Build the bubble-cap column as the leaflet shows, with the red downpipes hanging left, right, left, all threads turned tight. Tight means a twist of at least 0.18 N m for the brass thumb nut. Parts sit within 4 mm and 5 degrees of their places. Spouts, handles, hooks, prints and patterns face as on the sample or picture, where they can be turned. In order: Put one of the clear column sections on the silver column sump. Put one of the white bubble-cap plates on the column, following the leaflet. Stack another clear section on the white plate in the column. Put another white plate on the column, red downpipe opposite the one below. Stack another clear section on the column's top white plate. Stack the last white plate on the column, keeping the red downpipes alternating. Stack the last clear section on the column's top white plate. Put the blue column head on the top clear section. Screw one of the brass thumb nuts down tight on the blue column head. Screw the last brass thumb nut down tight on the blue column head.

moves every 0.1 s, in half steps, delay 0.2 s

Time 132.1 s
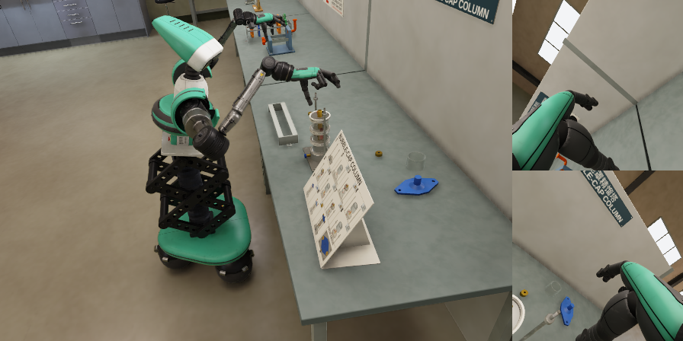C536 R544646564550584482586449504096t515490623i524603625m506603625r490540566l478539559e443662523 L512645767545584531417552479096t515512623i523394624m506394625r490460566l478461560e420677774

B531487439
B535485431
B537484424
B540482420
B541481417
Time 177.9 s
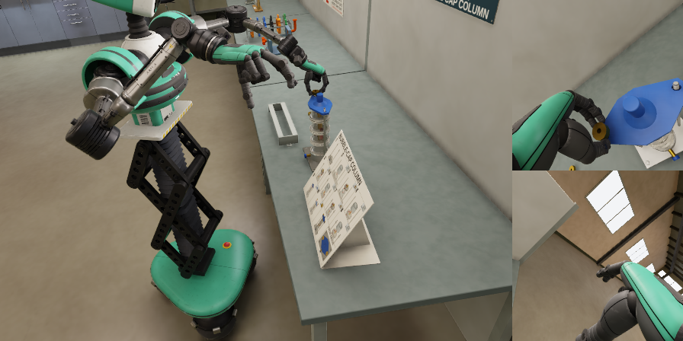C536 R497583439539584463580449468096t515490623i524603625m506603625r490540566l478539559e391603450 L543661609500600499401500489029t515477625i524433625m506434625r490457556l478458551e468602675

L544502524500500498500t499507499i500487500m500486501r500501504
R504500502500500502500 L550502504t500509499i500486500m500486501r500502507l501502506
L544500482t501507499l500501503
L529500466t503503500r500500503l500500503e525494466
L508498455t507499501r500500502l500500502
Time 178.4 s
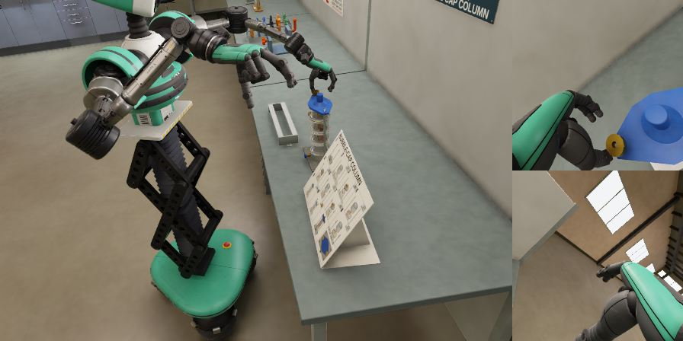C536 R497583440538585463580450468096t515490623i524603625m506603625r490540566l478539559e391602450 L552662613500600500401500490061t511494624i524418625m506418626r490459562l478460555e470602672

L488498457t513499501r500500502
L469498463t518502502
L458500480t520509502r500500502l501500501
L454502500t519519502
L466506527t509524501
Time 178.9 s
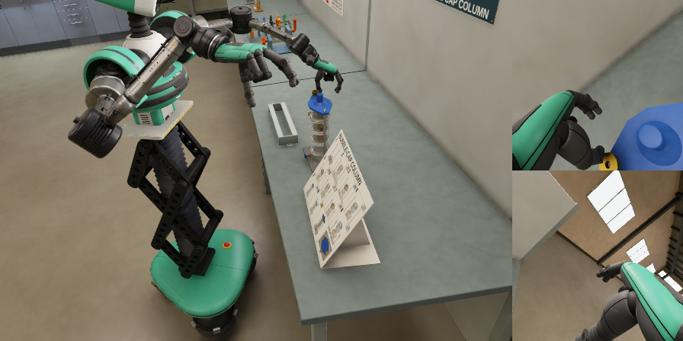C536 R498583440538585463580450468096t515490623i524603625m506603625r490540566l478539559e391602450 L553661607501600499400501491043t511474622i524416625m506416626r490459565l478460558e472601670

L488504543t501519500l500501501
L515500539t500510499
L534500523t493500500
L542500502t494494501
L540498479t493487501
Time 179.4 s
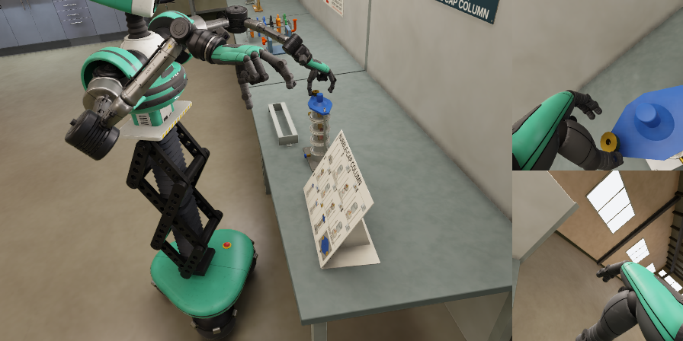C536 R496582439538585463580450468096t515490623i524603625m506603625r490540566l478539559e391602450 L550662613501600500401501490072t526503624i524416625m506416626r490459566l478461559e468602674

L525500462t497484500
L504500452t503485500
L482500456t508492500
L463502469t510499501e500494500
L455502492t508506501
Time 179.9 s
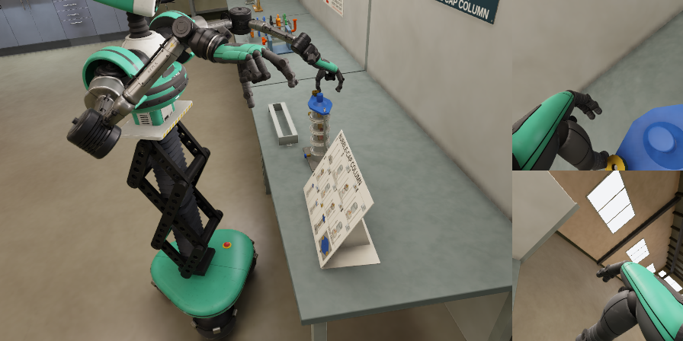C536 R498583440538585463580450468096t515490623i524603625m506603625r490540566l478539559e391602450 L556662609500600500400500490052t508483623i524416625m506416626r490459566l478461559e473602669

L458502516t504511502
R496498504 L475502536t499514501
L496502546t495512501
L516502542t492508500
L536502527t490500500
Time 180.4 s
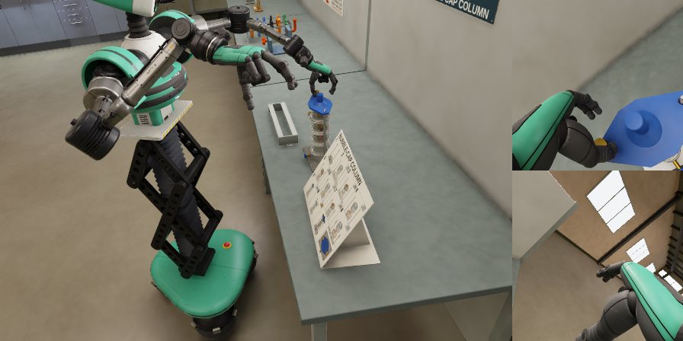C536 R497583438538585463580450467096t515490623i524603625m506603625r490540566l478539559e391602450 L548662609501600500401501490061t525491624i524416625m506416626r490459566l478461559e469602674

L542502504t491495500
L538500481t495491500
L519500464t499490500
L500498456t504491501
L479500460t508495501
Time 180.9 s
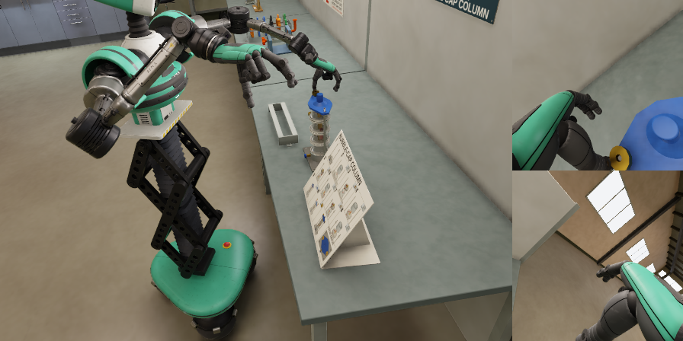C536 R497583440538585463580450468096t515490623i524603625m506603625r490540566l478539559e391602450 L555662612500600500401500490065t507495623i524416625m506416626r490459566l478461559e471602670

L462500471t511501501
L455504492t511509501e491494515
L457504514t507516502
L471506534t501519501
L492502545t495517500
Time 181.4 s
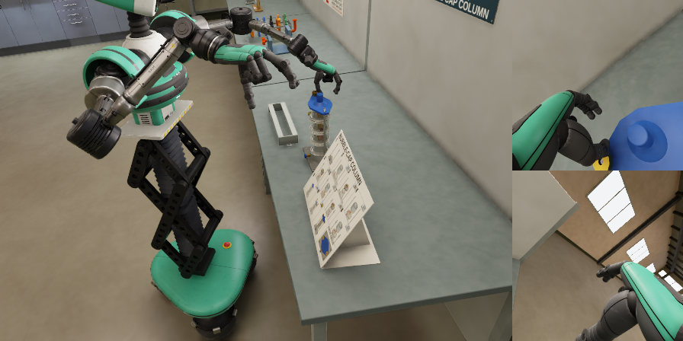C536 R498583439538585463580450467096t515490623i524603625m506603625r490540566l478539559e391603450 L551662606501600499401501490046t522477623i524416625m506416626r490459566l478461559e471601671

L514504543t492511499
L534502529t491503500
L540502503t492497500
L538500479t494494500
L521500462t498492500
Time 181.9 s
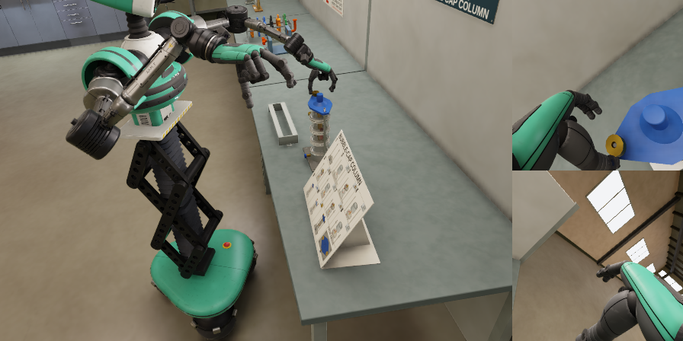C536 R497582440538585463580450468096t515490623i524603625m506603625r490540566l478539559e391603450 L552662614501600500401500489071t516501624i524416625m506416626r490459566l478461559e469602673

L502498450t504492501
L482498452t510494501
L463500463t515500502
L455502488t514508502
L456504518t509513501e479494530
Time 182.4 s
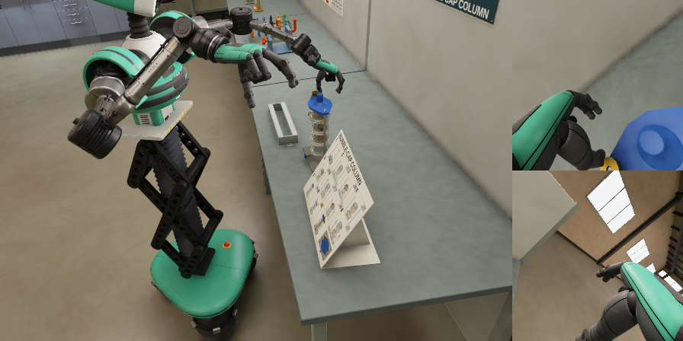C536 R498583440538585463580450468096t515490623i524603625m506603625r490540566l478539559e391603450 L555662606501600500400501490050t509480623i524416625m506416626r490459566l478461559e473602668

L472502544t503512500
L495500556t499508500
L516502550t495505500
L533500531t494499500
L540500499t493495500
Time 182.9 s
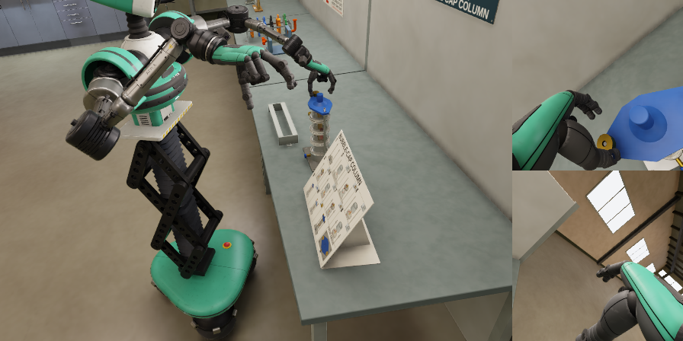C536 R496583439538585463580450468096t515490623i524603625m506603625r490540566l478539559e391603450 L548662612501600500401501489067t524498624i524416625m506416626r490459566l478461559e468602675

L537500471t495493500
L520498454t497493500
L501498446t502493501
L480498450t508496501
L465498463t514501502
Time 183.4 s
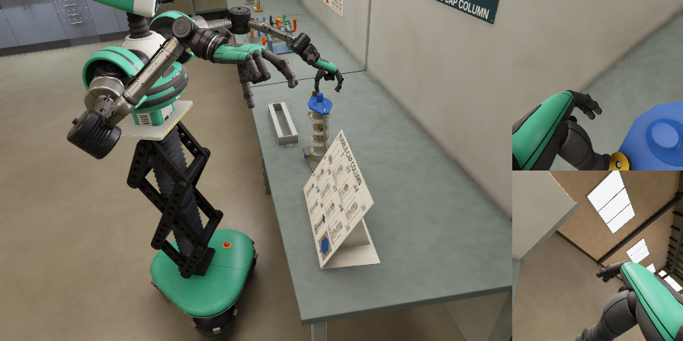C536 R497583440538585463580450468096t515490623i524603625m506603625r490540566l478539559e391603450 L556662610500600500401500490060t505490623i524416625m506416626r490459566l478461559e472602669

L457498484t516507502e493492511
L455504510t517516502
L460504519t517525502
L469506511t515533503
Lt510540503
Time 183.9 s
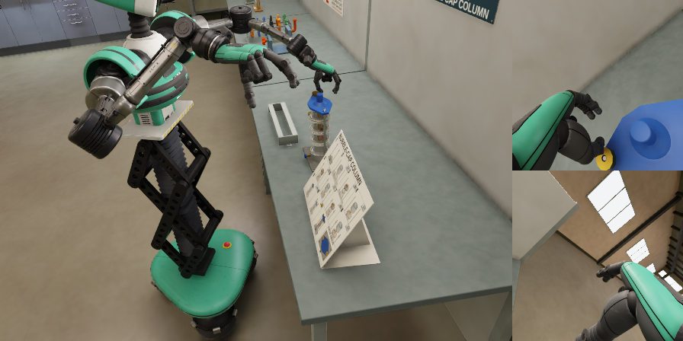C536 R498583439538585463580450468096t515490623i524603625m506603625r490540566l478539559e391602450 L551661608502600500401502490035t514466621i524416625m506416626r490459566l478461559e470601673

Lt507545502
Lt504550500
Lt502554497
Lt501556496
Lt502555495
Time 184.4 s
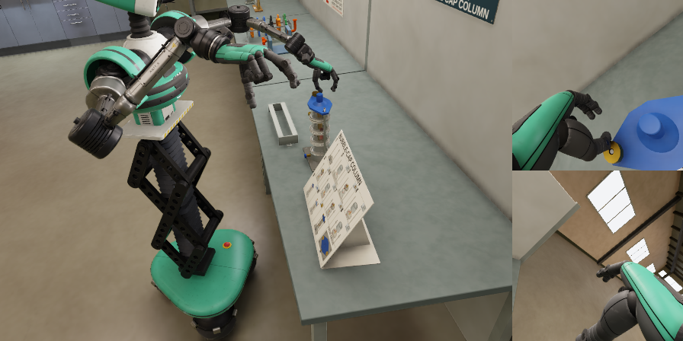C536 R498583440538585463580450468096t515490623i524603625m506603625r490540566l478539559e391602450 L551661611502600499401502489037t522468623i524416625m506416626r490459566l478461559e469601673

L467512489
L467506489t501552494
L467500489t500550494
L461498489t499549495
L453498488t499547496
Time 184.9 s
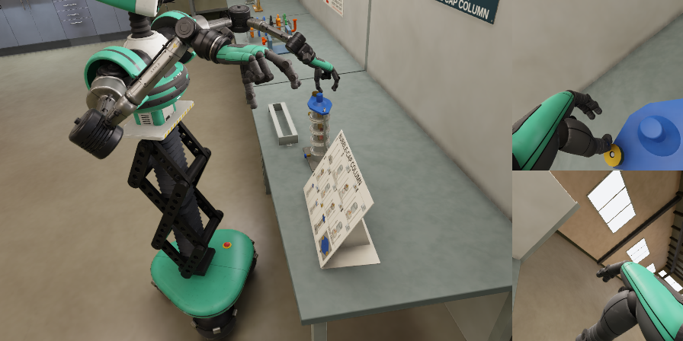C536 R499583439538585463580450468096t515490623i524603625m506603625r490540566l478539559e391603450 L552660610502600499401502488039t521470625i524416625m506416626r490459566l478461559e469601673

L455506488t499546497
L459514488t498546498
Lt498546498
L465514491t499546499
Lt499546500
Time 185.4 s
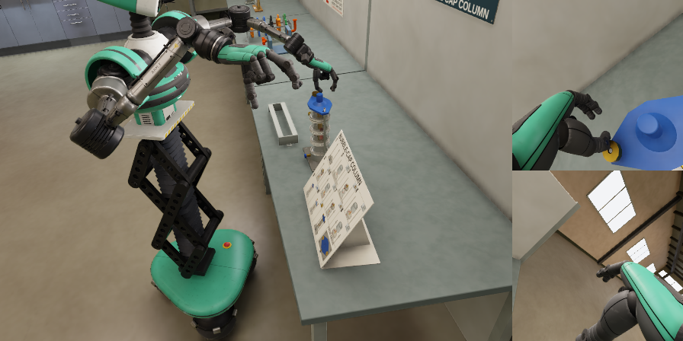C536 R499583439538585463580450468096t515490623i524603625m506603625r490540566l478539559e391602450 L550660610503600500401503488033t521463621i524416625m506416626r490459566l478461559e469601674

Lt499545501
Lt501544502
L480504494t499543502
L498496500t499542502
L506486501t498540502
L500476498t497535501
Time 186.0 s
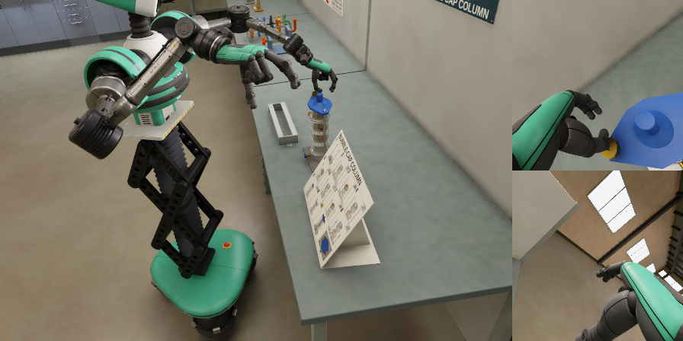C536 R498583439538585463580450468096t515490623i524603625m506603625r490540566l478539559e391603450 L550661610502600500401502488034t522465619i524416625m506416626r490459566l478461559e469601673

L486480499
L480482498t496500501
L470496497t496492503
L462508493t497490503
L465518491
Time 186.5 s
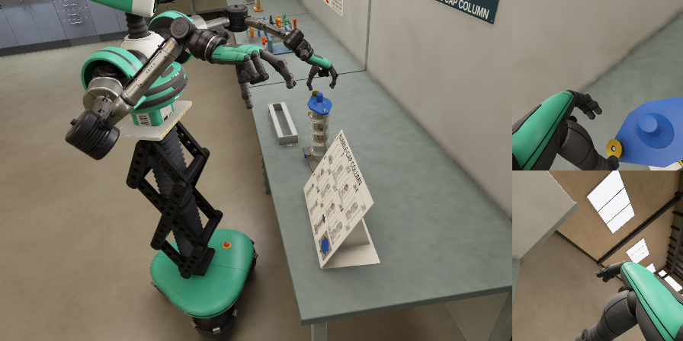C536 R496583439538585463580450468096t515490623i524603625m506603625r490540566l478539559e391602450 L548656610501600500401501489068t518499622i524416625m506416626r490459566l478461559e468600674

L475524492
L486522497
hold
hold
hold
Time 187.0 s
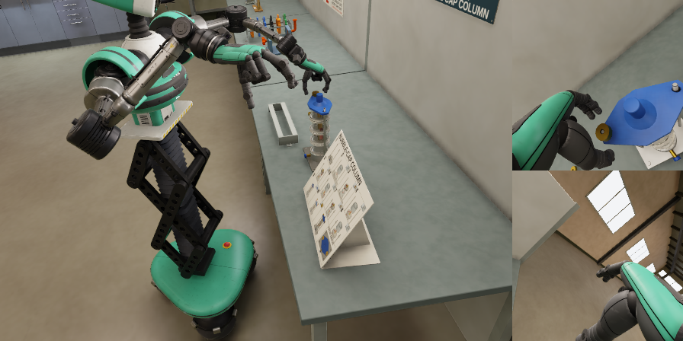C536 R497583439538585463580450468096t515490623i524603625m506603625r490540566l478539559e391602450 L542661608501600500401501489060t516491625i524416625m506416626r490459566l478461559e467602676

hold
hold
L500500500500486500500t499495500i500506500m500506500e509494489
L500500500500472500500t499490500i500511500m500512500
L500500500500464500500t500489500i500512500m500512500
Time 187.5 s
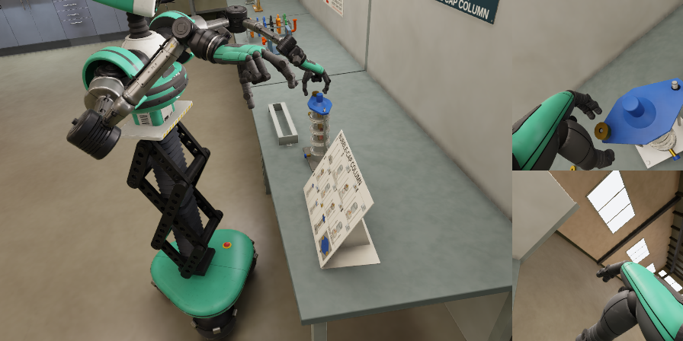C536 R497583439538585463580450468096t515490623i524603625m506603625r490540566l478539559e391602450 L542661608501600500401501489060t516491625i524416625m506416626r490459566l478461559e468601675

L500504502502464500500t500490500i500512500m500513500
L500502500500466500500t500490500i500512500m500513500
L500500500500466500500t500490500i500511500m500506500
L500500500500466500500t500490500i500506500m500506500
L498502500502464500500t500499500i499501500m500503499
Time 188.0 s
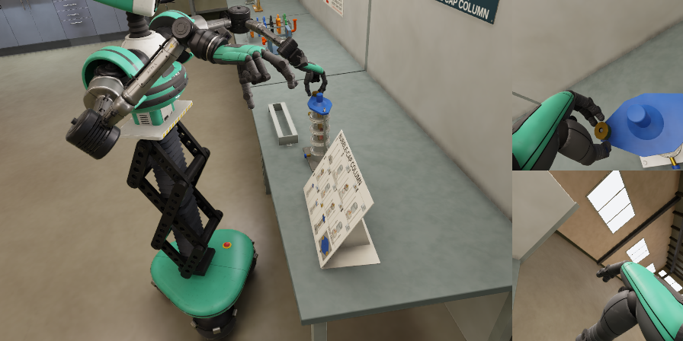C536 R497583439538585463580450468096t515490623i524603625m506603625r490540566l478539559e391602450 L542661609501600499408501460026t515476625i524434626m506435626r490459566l478461559e472602670

L498502502502464500500t502484495i498509497m500511496r500500498l501500499e516498473
L498504502500468500500t505469487i497516493m499517491r500500497l501500497
L500502500500480500500t505465484i497519492m499519490
Lt506465485i497520493m499520491r500500497l501500497
Lt508461482i496521492m499521490r500500497l501499497
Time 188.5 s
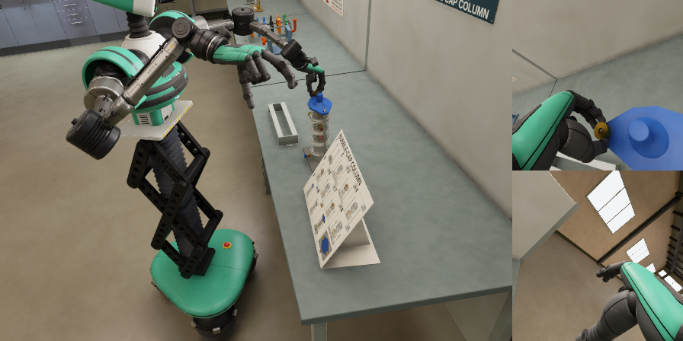C536 R497583439538585463580450468096t515490623i524603625m506603625r490540566l478539559e391602450 L542662608501600500424501436020t513472624i524437625m506438625r490459564l479461558e475602664

L498500502500502500500
L500500502500522502500t508463484i496520493m501519491r500500497l500500498
L500500502500548502500t507467486i497519493m505511494l500500498
L500500502500574500500t506470489i497518494m505510496r500499497l500500498
L502500500498592500500t502474490i495516494m503508496r500499497l500499498e456492562
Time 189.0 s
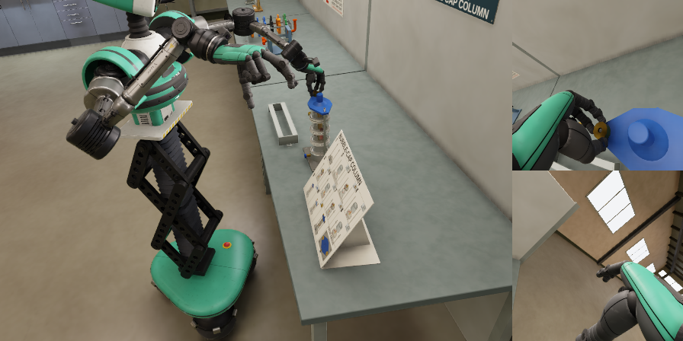C536 R497583439538585463580450468096t515490623i524603625m506603625r490540566l478539559e391602450 L542662609500600500419500442016t515471624i525437626m502443624r490460560l479460554e474602667

L502500498498602500500t499478493i495516495m502506498
L503500494498602500500t495481494i496515495m502502499r500499498l500499499
L503500492500590498500t495484495i497515496m501499500l500499499
L501500490498570498500t494485496i498514496m501497501r500499499
L499498490498542498500t493485495r499499499
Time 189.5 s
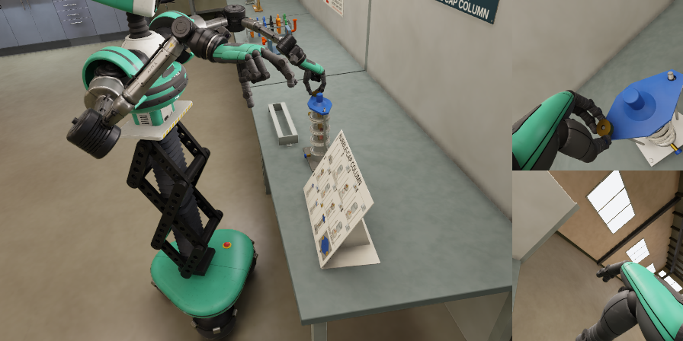C536 R497583440538585463580450468096t515490623i524603625m506603625r490540566l478539559e391603450 L542662610500600500401500516016t520471624i524433626m505446624r490458557l478459551e463601680

L497500490t498483495i498518494m501498501
hold
Lt500482494i498519494m500499500r500499500
Li498517495
Lt500491498i499509498
Lt500500501i499500500m500500501r500501500
Lt500501500i500499500m500499500
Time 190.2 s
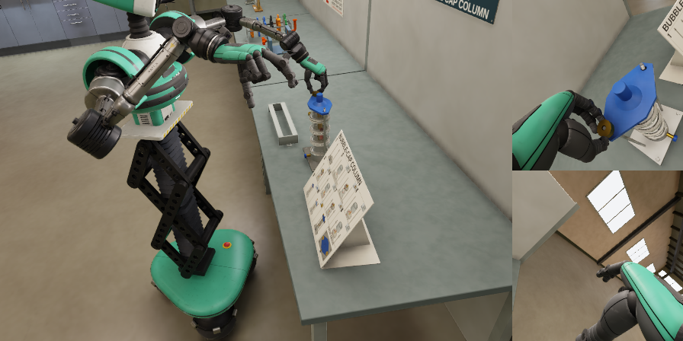C536 R497583440538585463580450468096t515490623i524603625m506603625r490540566l478539559e391603450 L543662610502600500408502539015t515470624i524434626m506445623r490457556l478459551e462602682

Lt500501500i500499500m500498501
Lt500502499i501498499m501496500
Lt500503500i500498500m501495501
Lt500508500i500493499m501482501r500500503l500500502
Lt500511500i500490499m501475501r500501504l500501503
L497498490t500508500i500494499m501473501r500502507l501502506
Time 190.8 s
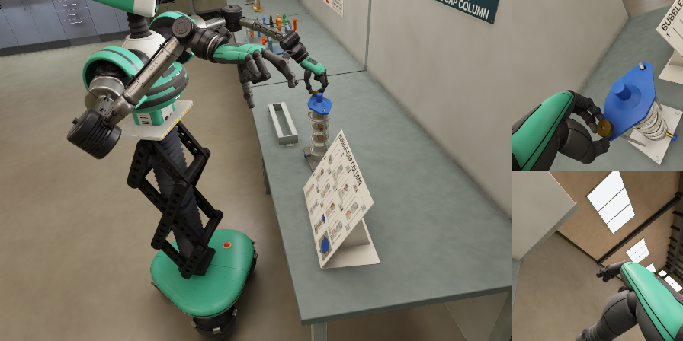C536 R497583440538585463580450468096t515490623i524603625m506603625r490540566l478539559e391603450 L543662610502600500408502540022t515474624i524430626m506444623r490458556l478459551e462602682

Lm500490501l500501503
Lm500501501r500501504
Lr500500502l500500502
Lm500504500r500500502
Lr500500502
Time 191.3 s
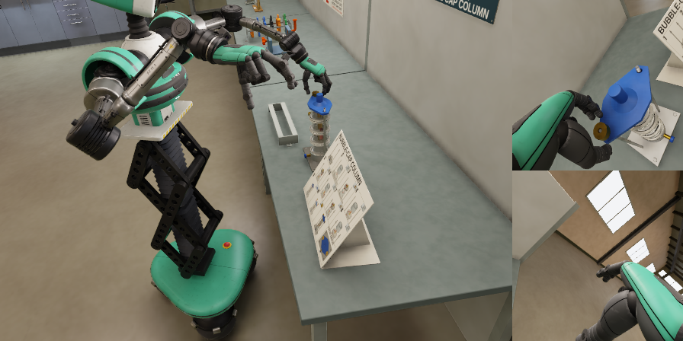C536 R497583439538585463580450468096t515490623i524603625m506603625r490540566l478539559e391603450 L542662609502600500408502540046t515483624i523423625m507421625r490460564l478460556e462602681

L500500500500488502500l501500502
L500500500502466502500
L498500498502438502500e520496480
L498498498500416500500
L500498498500404498500
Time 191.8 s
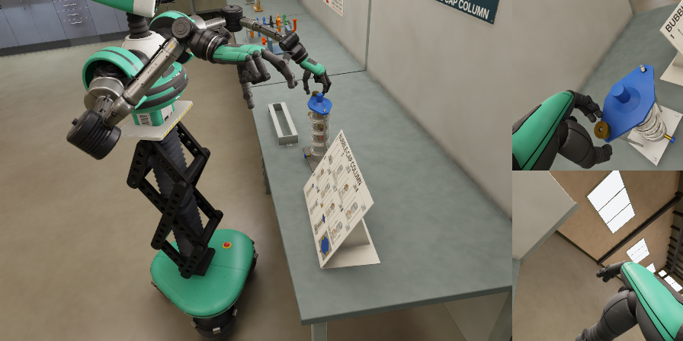C536 R497583439538585463580450468096t515490623i524603625m506603625r490540566l478539559e391602450 L542662609500600500403500526045t515483624i523423625m507423625r490460566l479460559e464602679

L500500500502398500500e550496438
L502500500502406500500
L502498500502420500500
L500500498502446500500
L498500500502474500500
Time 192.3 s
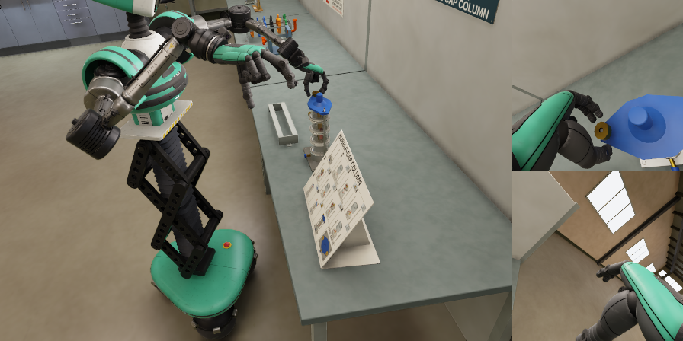C536 R497583439538585463580450468096t515490623i524603625m506603625r490540566l478539559e391603450 L542662609501600499414500448045t515483624i523423625m507423625r490460566l479460559e474602666

hold
hold
hold
Lt500498500i500502500m500502500
Lt500492500i500508500m500508500
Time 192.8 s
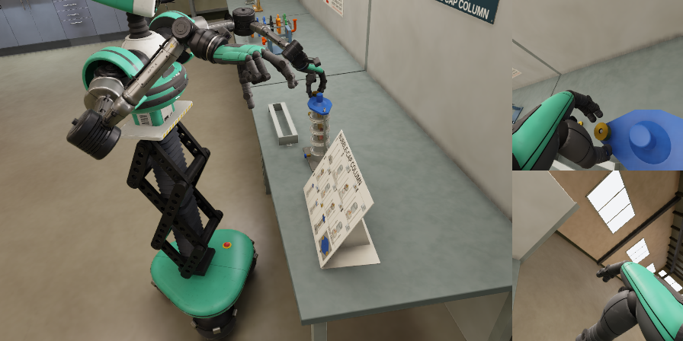C536 R497583439538585463580450468096t515490623i524603625m506603625r490540566l478539559e391603450 L542662609501600500425501434045t515483624i523423625m507423625r490460566l479460559e476602663

Lt500488500i500511500m500511500
Lt500489500i500511500m500512500
Lt500493500i500507500m500507500
Lt501492498i500501499m500501499r500500499
Lt502477492i499507497m499506496r500500497l500500498
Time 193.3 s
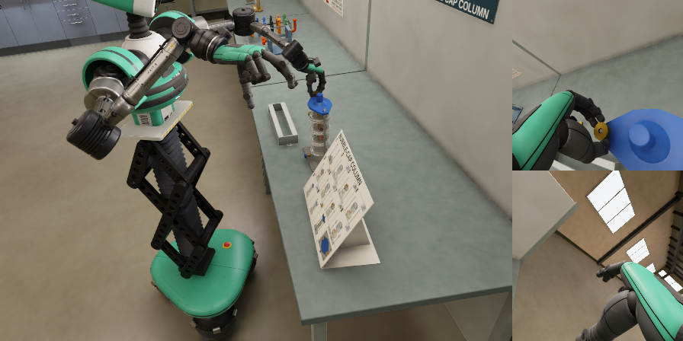C536 R497583439538585463580450468096t515490623i524603625m506603625r490540566l478539559e391603450 L542662609501600500425501434024t515474625i524435625m507436625r490460566l479460559e476602663

Lt504463483i498515494m499514492
Lt504462481i498517493m499515492r500500497l501500497
L502498502t504460481i497521493m499519492r500500497
Lt504461481l501499498
L502498502498498500500r500500497l500500498
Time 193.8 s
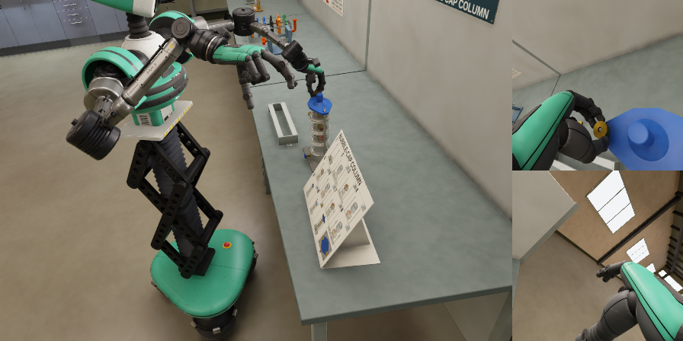C536 R497583439538585463580450468096t515490623i524603625m506603625r490540566l478539559e391603450 L542662608501600500425501434020t516470624i524435624m506436624r490460562l479460556e476602663

Ll500500498
Li497520492m501517492r500499497l500500498
hold
Lt504462482i497519493m500516492r500499498l500499498
L500500500500506500500t503463483i497518493m499515493r500499498
L500500500500528500500t503464484
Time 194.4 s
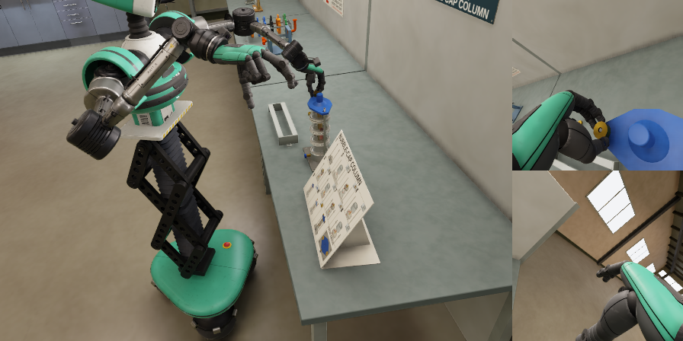C536 R497583439538585463580450468096t515490623i524603625m506603625r490540566l478539559e391603450 L542662609501600500425500434020t516471624i524436625m507437624r490460558l479460553e476602663

L500500502500554500500t503465484r500499499l500499499
L500500502500582500500m499514493r499499499e463492557
L502500500500600500500t501465484
L502498498500596500500
L502498496498578498500t496464483i498522492r500499499
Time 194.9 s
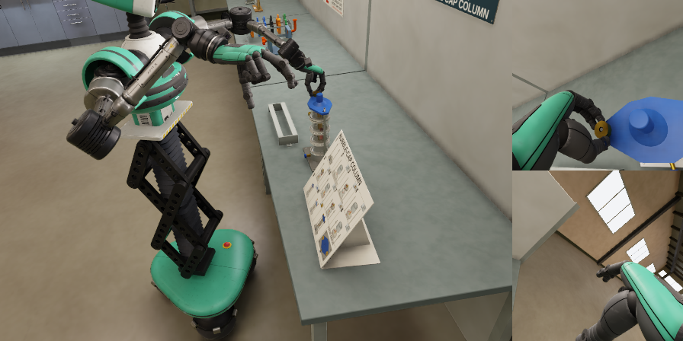C536 R497583439538585463580450468096t515490623i524603625m506603625r490540566l478539559e391602450 L542662609501600500405501469019t520471624i523434625m505440624r490458556l478458551e469601674

L501498494498546498500t494463482i498524491
L501496492
L501496492500506500500t490463482i499525490r500499500
hold
Lt488464482
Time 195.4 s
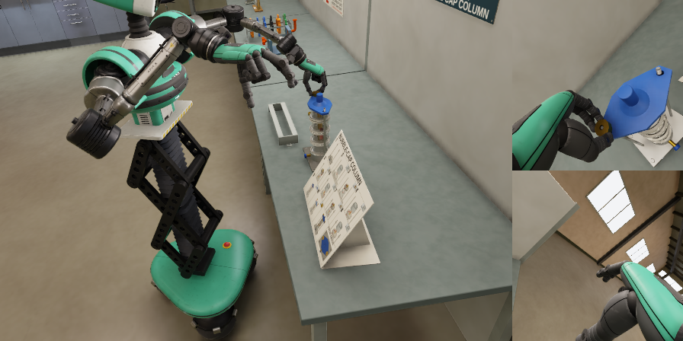C536 R497583440538585463580450468096t515490623i524603625m506603625r490540566l478539559e391602450 L542662610501600500401501514016t525469623i521433625m504443623r490457556l478458551e464602679

Lt487465483i496524491
L501496492500518500500t486466484i496522492m502508496
L501496492500548500500t486467485
L501496494500556500500
Lt486468485i497521492
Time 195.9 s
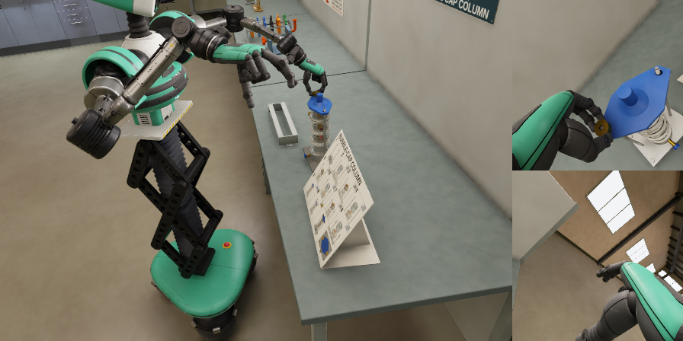C536 R497583439538585463580450468096t515490623i524603625m506603625r490540566l478539559e391602450 L542662610501600500402501521017t523469623i524433625m505441624r490457556l478458551e463602680

L499496494500514500500
Lt485468485m500509496
hold
L497496492498502500500t496473488m500508496
L492496495t515484494i497519494m500511495
